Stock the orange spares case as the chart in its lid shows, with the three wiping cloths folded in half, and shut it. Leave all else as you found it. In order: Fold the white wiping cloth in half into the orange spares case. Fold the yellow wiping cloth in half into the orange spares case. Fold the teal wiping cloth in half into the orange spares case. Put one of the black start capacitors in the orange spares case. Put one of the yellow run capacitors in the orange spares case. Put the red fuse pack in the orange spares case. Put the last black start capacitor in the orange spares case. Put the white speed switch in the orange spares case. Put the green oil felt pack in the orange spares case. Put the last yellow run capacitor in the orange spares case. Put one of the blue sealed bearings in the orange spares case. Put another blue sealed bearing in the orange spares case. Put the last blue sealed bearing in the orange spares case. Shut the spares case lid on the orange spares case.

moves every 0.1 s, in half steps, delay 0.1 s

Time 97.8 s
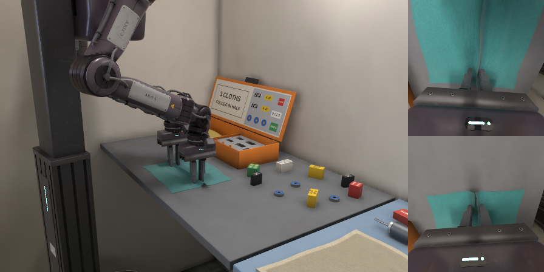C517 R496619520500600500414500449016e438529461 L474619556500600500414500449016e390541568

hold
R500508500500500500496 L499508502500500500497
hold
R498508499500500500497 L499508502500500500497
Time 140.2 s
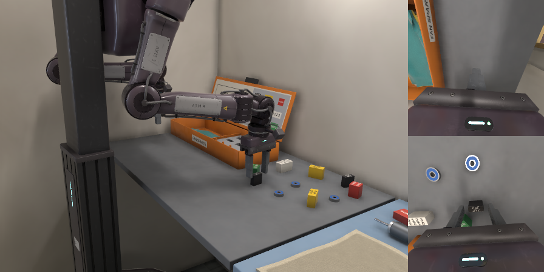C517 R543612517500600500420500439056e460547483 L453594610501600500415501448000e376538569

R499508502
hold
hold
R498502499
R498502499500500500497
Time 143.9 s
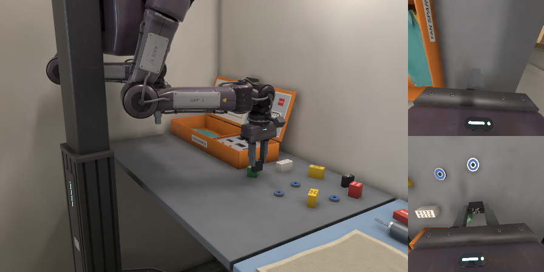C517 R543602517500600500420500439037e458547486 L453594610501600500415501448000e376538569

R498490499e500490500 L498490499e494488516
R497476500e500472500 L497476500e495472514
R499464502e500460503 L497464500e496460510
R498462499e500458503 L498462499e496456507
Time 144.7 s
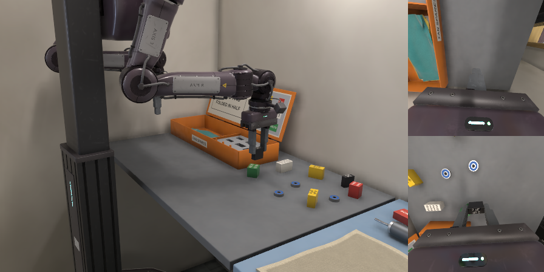C517 R542592517500600500421500439037e458537485 L453584610501600500415501448000e376528569

hold
hold
B500501502
B501504514
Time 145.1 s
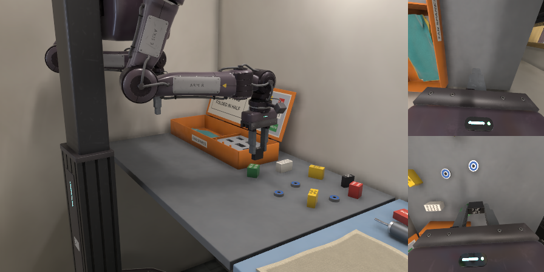C517 R542592517500600500420500439037e458537485 L453584610501600500415501448000e375528569

B501510532
B501514546
B501516549
B501514542
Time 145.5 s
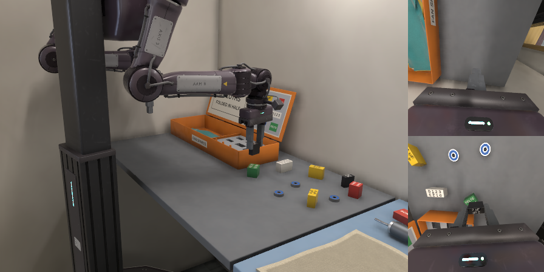C517 R540592535500600500429500430037e460537493 L440584616500600500422500437000e368528566

B501509527
hold
hold
hold
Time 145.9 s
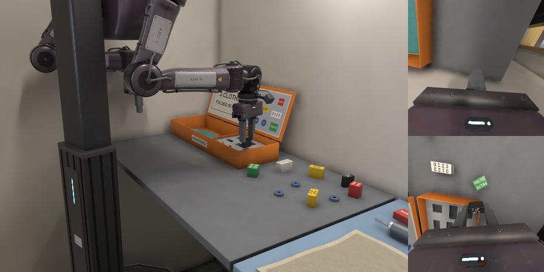C517 R537592546500600499433499426037e459537498 L433585622501600499425500433000e362527566

hold
L499498492502500501500
hold
hold
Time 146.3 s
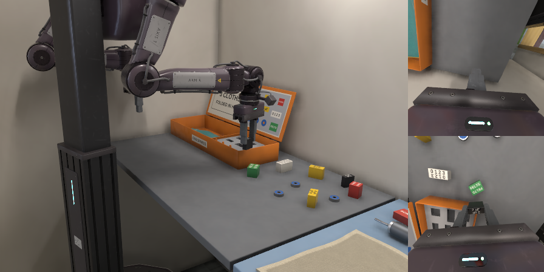C517 R538592540500600500432500427037e459536497 L435584616500600501425501434000e362527567

hold
hold
hold
R499502504503508500500 B500499500
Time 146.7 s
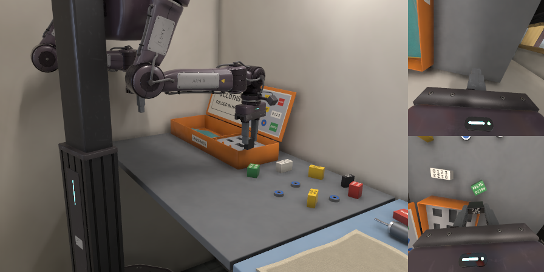C517 R539592542500600500432500427037e460537497 L435585619500600500425500434000e363528566

R501502514504518501500
R503504524504526501500
R502504531504532501500
R498502538504534501500
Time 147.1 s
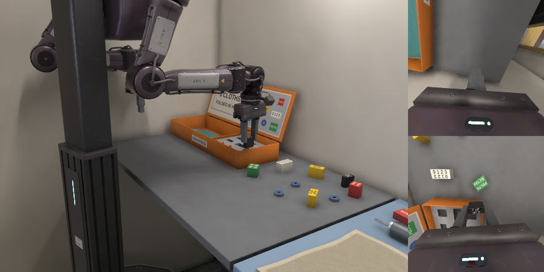C517 R539592547500600502422501438037e461537498 L435584618500600500425500434000e363527567

R496500541504534501500
R497500540506532502500
R498502538506532502500 L501502498
R500504537506534502500
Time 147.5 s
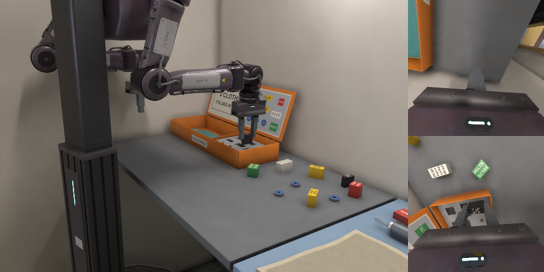C517 R538592556499600506408502460037e464538499 L435584618500600500425500434000e363528566

R502502537507534501500
R500502537506534500500
R498502536504534501500
R500502537506534502500
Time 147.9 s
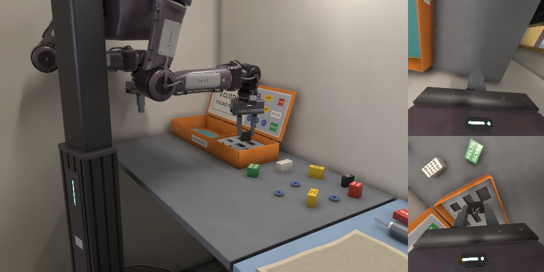C517 R538592565501600509401502486037e467539501 L435584618500600500425500434000e363528566

R500502540506534502500
R500502540504534501500
R500502537504534501500
R499504534504532501500
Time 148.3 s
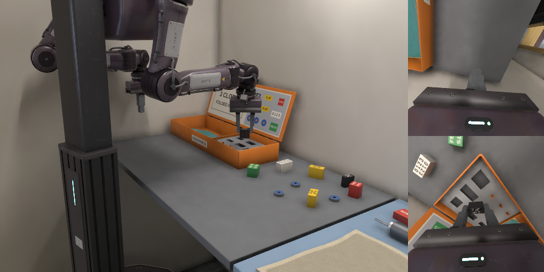C517 R538592574502599512401501513037e471540503 L435584618500600500425500434000e363528567

R501502533502532501500
R501502533499534502500
R499504534499534502500
R499506534499534502500
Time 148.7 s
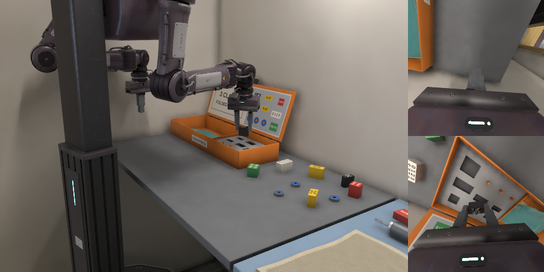C517 R538593582505599512408500538037e476541505 L435584618500600500425500434000e363528567

R501504533499534502500
R501504533499534502500
R499506534499534502500
R498508536499534502500
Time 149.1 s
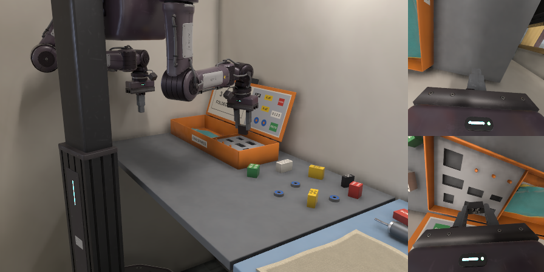C517 R538594590506599508421500562037e484541510 L435584618500600500425500434000e363528566

R498510538499534502500
R497510543500534500500
R499512544499532502500
R497520546496520507500
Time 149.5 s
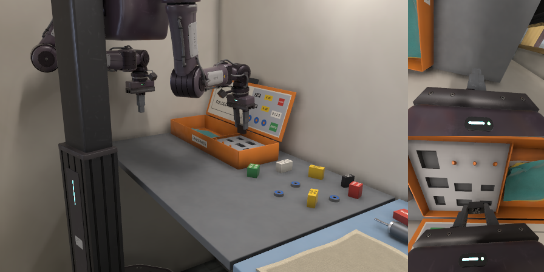C517 R537596600508600505440500580037e489540518 L435584618500600500425500434000e363527566

R496528544494510510500
R496530526495504509500
R498526509498500506500
R498516499
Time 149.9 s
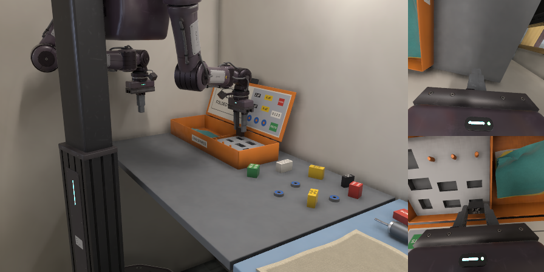C517 R537601608501600500447501585037e491537531 L435585619500600500425500434000e363527567

L500500494
hold
hold
R500502497
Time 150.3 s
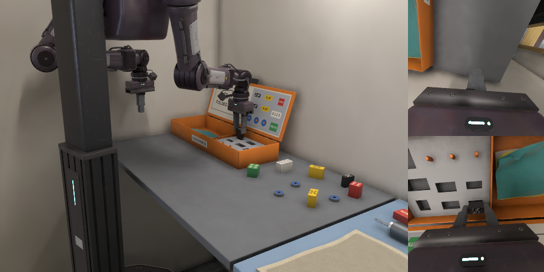C517 R537602608501600500446500584037e491537532 L435584618500600500425500434000e363527567

R501504496
R502504494
R502504494500502500500
R501504496
R500504497500500500500
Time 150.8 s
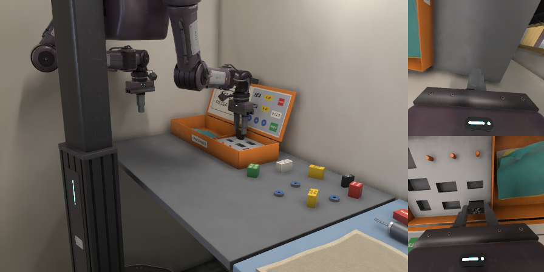C517 R537603607501600500447500585037e491537532 L435584618500600500425500434000e363527567

R498504499
R498506499
R500508497
R500510497
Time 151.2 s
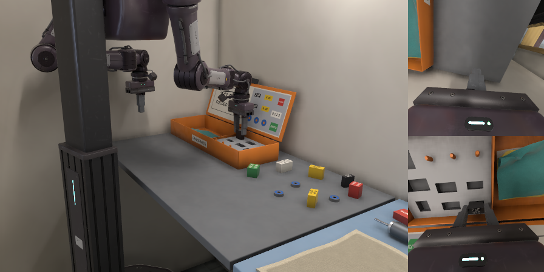C517 R537604608501600500447500585037e490537532 L435584618500600500425500434000e363527567

R500502497
hold
hold
hold
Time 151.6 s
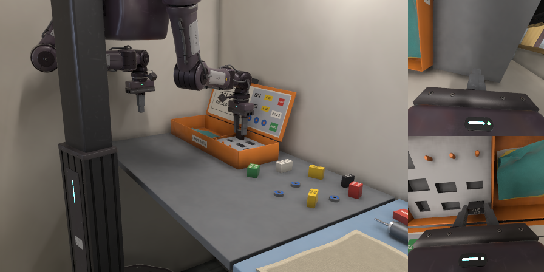C517 R537604608501600500447501585037e491537532 L435584618500600500425500434000e363527567

R500500497
hold
hold
R500500497
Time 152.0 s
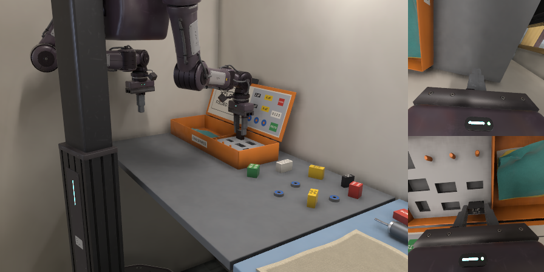C517 R537604608501600500447501585037e490537532 L435584618500600500425500434000e363527567

R498498499502500501500
hold
hold
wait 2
R500504497e512496508
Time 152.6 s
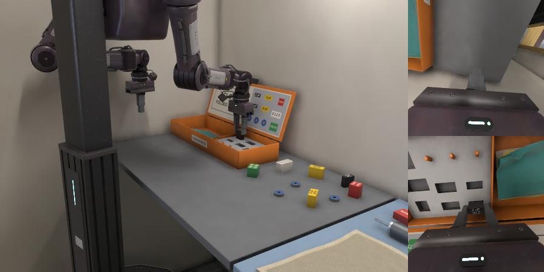C517 R537603608501600501447500585037e490537532 L435584618500600500425500434000e363527567

R500508497e512496508
R500510497
R500510497
R500502497
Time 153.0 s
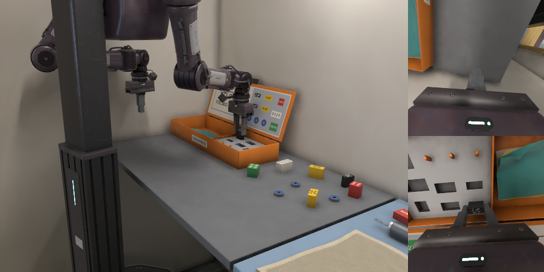C517 R537604608501600501447500585037e491537531 L435584618500600500425500434000e363527567

hold
hold
hold
hold
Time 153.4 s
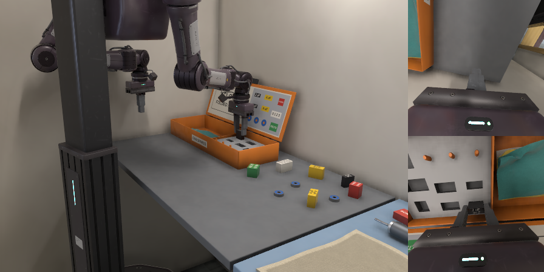C517 R537604608501600500447500585037e491537531 L435584618500600500425500434000e363527567

hold
R500500497500500500496
R498500499
hold
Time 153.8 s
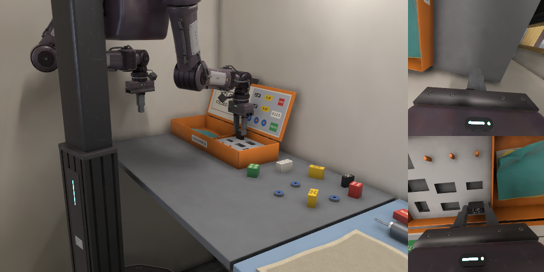C517 R537604608501600500447500585037e491537531 L435584618500600500425500434000e363527566

hold
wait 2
R500504497
R500506497
R500506497
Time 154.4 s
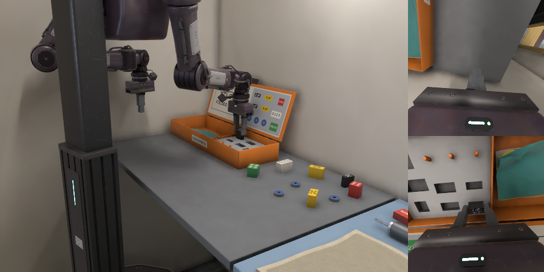C517 R537604608501600500447500585036e491537531 L435584618500600500425500434000e363527567

R500506497
R500508497
R500508497
R500510497
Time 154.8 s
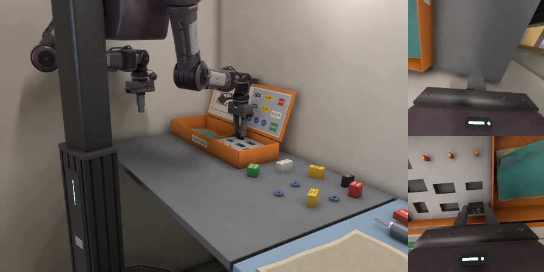C517 R537605608501600500447500585036e490537532 L435584618500600500425500434000e363527567

R498510499
R498508499e511496509
R500506497e512496508
R501506496e509494511
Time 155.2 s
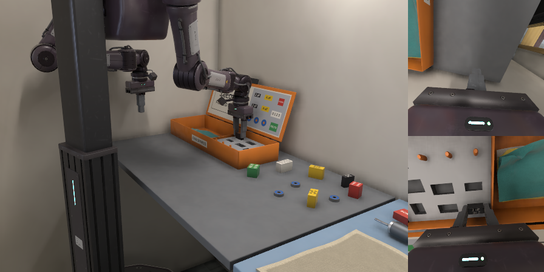C517 R537607608501600500447500585036e490537532 L435584618500600500425500434000e363527567

R500508497e508494512
hold
hold
hold
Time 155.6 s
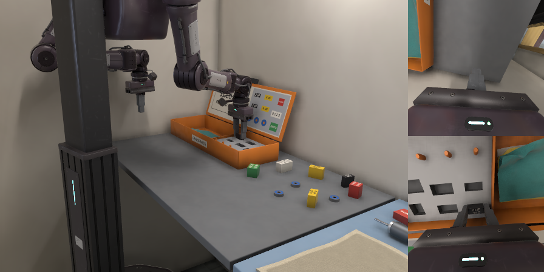C517 R537608608501600501447500585036e490537532 L435584618500600500425500434000e363527566

R500506497499500502510
R500506497500500500507
hold
hold
hold
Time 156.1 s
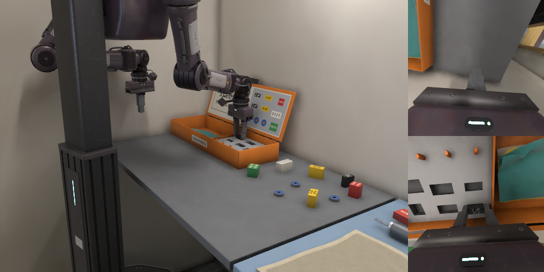C517 R537608608501600501447500585042e491537532 L435584618500600500425500434000e363527566

R500500497
hold
hold
hold
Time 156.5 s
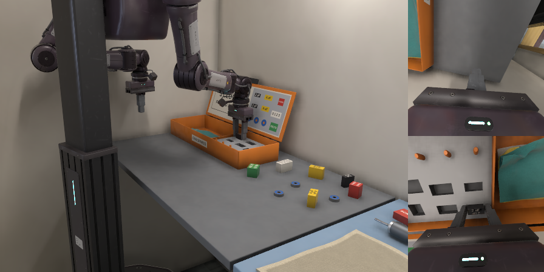C517 R537608608501600500447500585043e490537532 L435584618500600500425500434000e363527566

hold
R500496497
R500486497
R500480497
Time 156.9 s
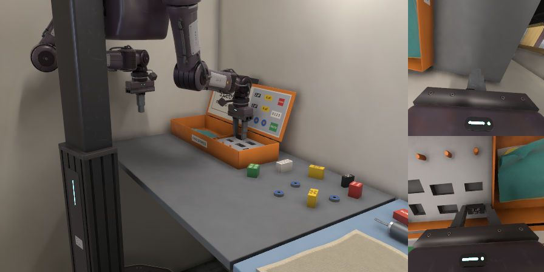C517 R537607608501600500447500585043e490537531 L435584618500600500425500434000e363527566

R500480497
R500480497
R500480497
R500484497
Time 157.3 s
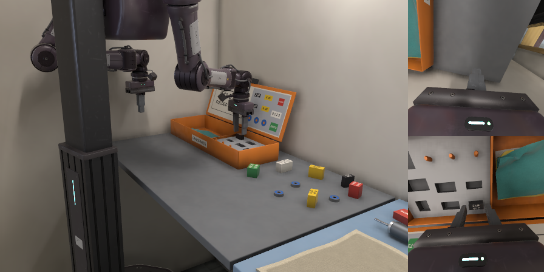C517 R537602608501600500447500585043e491537530 L435584618500600500425500434000e363527566

R500494497
hold
hold
R513496482503496497521
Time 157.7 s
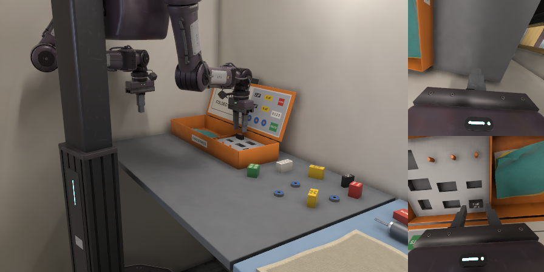C517 R537601608501600500447500585043e492537530 L435584618500600500425500434000e363527566

R529490464505494494500
R543486445508492491500
R552484434509490487500
R555488428508488488500
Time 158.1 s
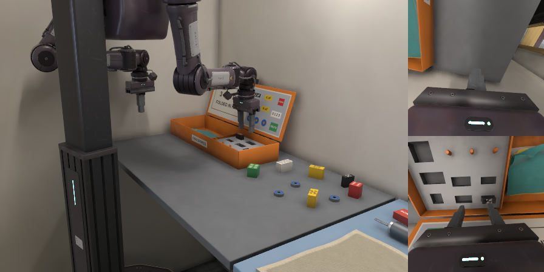C517 R544598599506600505443500582060e491539523 L435584618500600500425500434000e363527566

R553494430505488494500
R553498430503486497500
R555500428501486498500
R555502428500488500500
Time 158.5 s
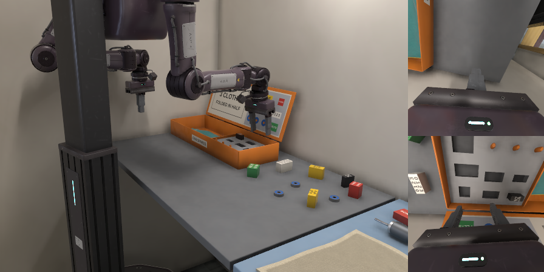C517 R558596581510599509434500575064e486541513 L435584618500600500425500434000e363527566

R555500428500488500500
R553500427500486500500
R555502425500486500500
R555504425500488500500
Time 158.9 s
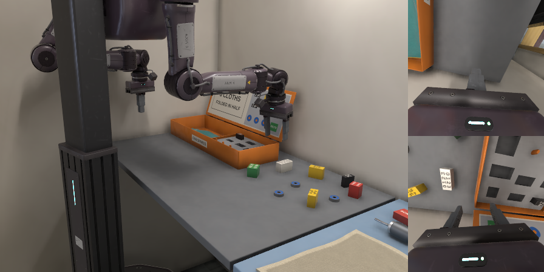C517 R568596568509599510427499568064e485541514 L435584618500600500425500434000e363527566

R553506427500488500500
R555508428500488500500
R556510427500488500500
R555514425497488500500
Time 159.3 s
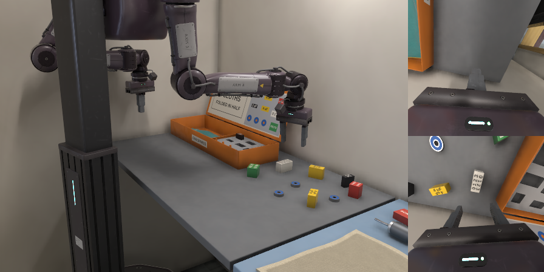C517 R580597552508599511421499561064e489541516 L435584618500600500425500434000e363527566

R550516427496490502500
R545518433490492505500
R539522441485496508500
R527520454486498509500
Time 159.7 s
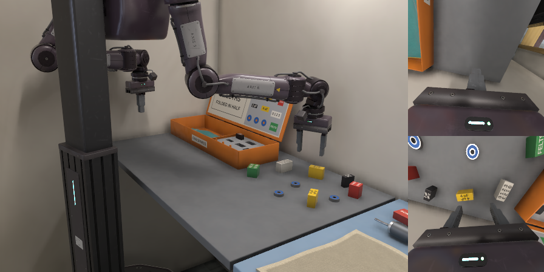C517 R591601537504600506416500555064e499539515 L435584618500600500425500434000e363527566

R518516468489498506500
R509508484
hold
R500502497
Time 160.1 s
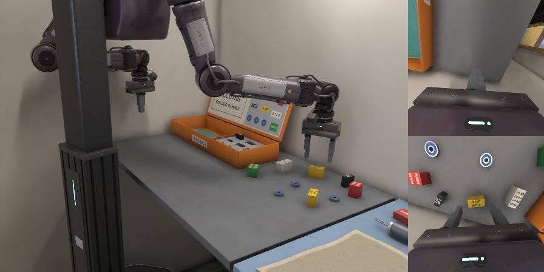C517 R594603531500600500416500554064e506538512 L435584618500600500425500434000e363527566

hold
hold
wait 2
R501504498
hold
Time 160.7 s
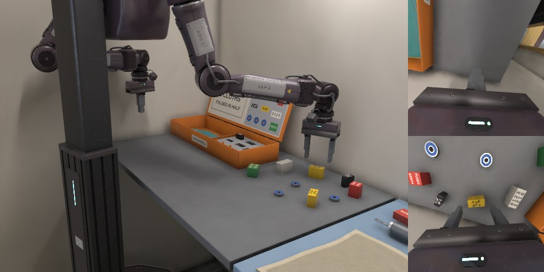C517 R594603531500600500416500554064e506538512 L435584618500600500425500434000e363527566

hold
hold
R500510497
R500518497
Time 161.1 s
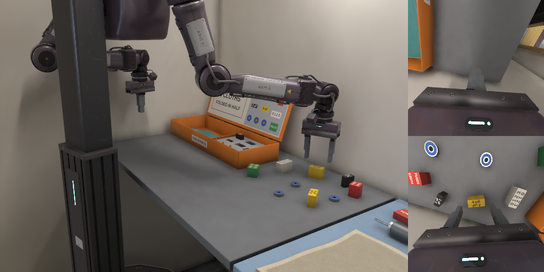C517 R594604531500600500416500554064e507538512 L435584618500600500425500434000e363527566

R501526498
R501530498
R500530497
R500526497
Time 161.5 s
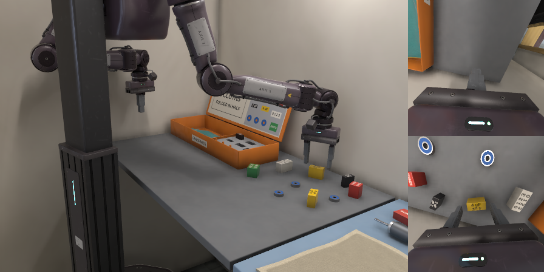C517 R594609531500600500416500554064e508537512 L435584618500600500425500434000e363527566

R500520497
R501514498
R501510498
hold
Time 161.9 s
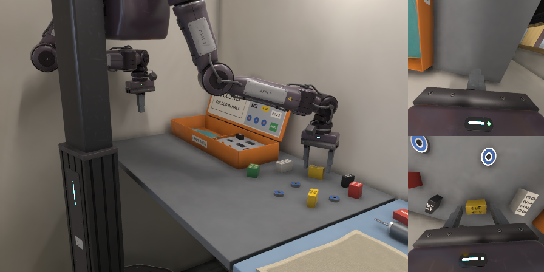C517 R594613532500600500416500554064e509537512 L435584618500600500425500434000e363527566

R500502497
hold
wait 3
R497502497
hold
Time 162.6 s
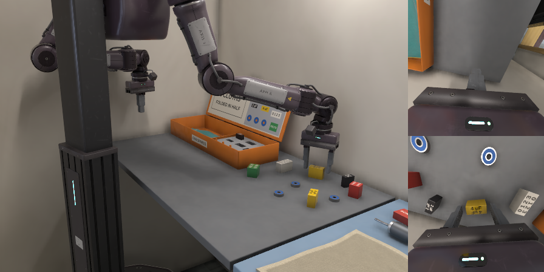C517 R594613531500600500416500554064e509537512 L435584618500600500425500434000e363527566

R500502497
hold
hold
R501504498502500501496
hold
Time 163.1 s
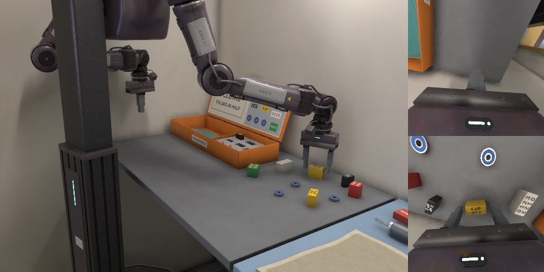C517 R594613531500600500416500554064e509537512 L435584618500600500425500434000e363527566

hold
R500502497500500500496
hold
R500502497501500498496
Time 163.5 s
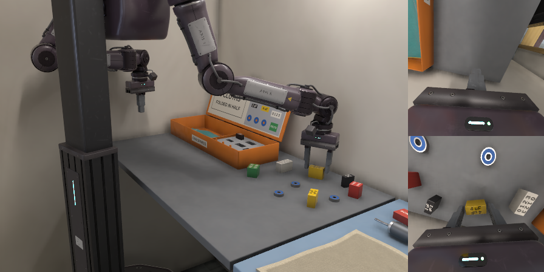C517 R594613532499600500416499554057e509537512 L435584618500600500425500434000e363527566

hold
R500502497500500500496
hold
R501502498500500500496
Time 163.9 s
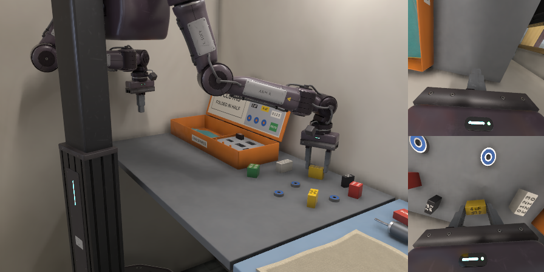C517 R594613531500600501416500554049e508537512 L435584618500600500425500434000e363527566

hold
R500504497500500500496
hold
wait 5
R500482497
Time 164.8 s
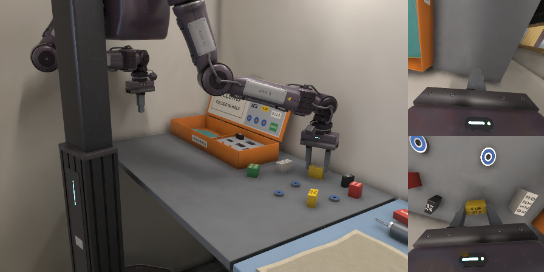C517 R594613532500600500416500554046e508537512 L435584618500600500425500434000e363527566

R500460497
R500442503504502498500
R494434510508506494500
R481436528514510491500
